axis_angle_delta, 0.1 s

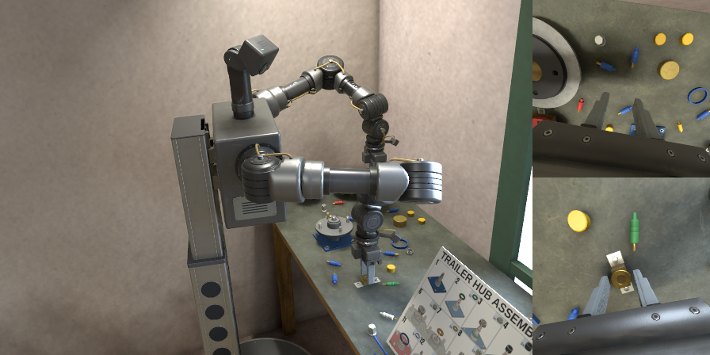R 365 -172 28, 0 0 -100, 7 -100 0, 39. L 519 239 142, 0 0 -100, 6 -100 0, 39. Base. Camera -2 -1384 971, 7 90 -43, 99 -11 -9

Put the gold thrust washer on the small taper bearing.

right position: 0.0 0.0 0.0; gripper: 2.4
left position: 0.0 0.0 0.0
base: 0.0 0.0 0.0
